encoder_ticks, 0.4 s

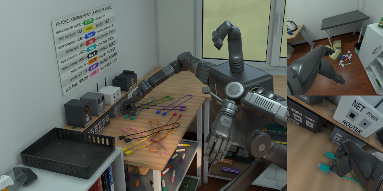R joints 112 99 -126 104 -133 45 -102, 410 -578 2, 12 12 -99, 68 -74 -1, 7, tips 18 31 106, 18 62 107, 6 43 74, -10 40 67, -22 39 60. L joints 146 82 -109 140 -108 100 -62, 396 338 270, 35 -21 -91, -52 -85 0, 96, tips 15 12 123, 21 -106 124, 4 -106 125, -13 -107 122, -28 -104 102. Torso joints 191. Base. Camera 935 1231 907, -31 -87 -38, -93 35 -6
3322,3171,619,3230,531,2558,892,7,18,31,106,18,62,107,6,43,74,-10,40,67,-22,39,60,3714,2978,806,3644,824,3181,1345,96,15,12,123,21,-106,124,4,-106,125,-13,-107,122,-28,-104,102,191,0,0,2048

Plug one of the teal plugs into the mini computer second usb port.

3293,3159,630,3225,520,2545,914,7,18,31,107,18,63,107,6,44,74,-10,40,67,-21,39,60,3714,2978,806,3644,824,3180,1345,96,15,12,123,21,-106,124,4,-106,125,-13,-107,122,-28,-104,102,192,0,0,2048
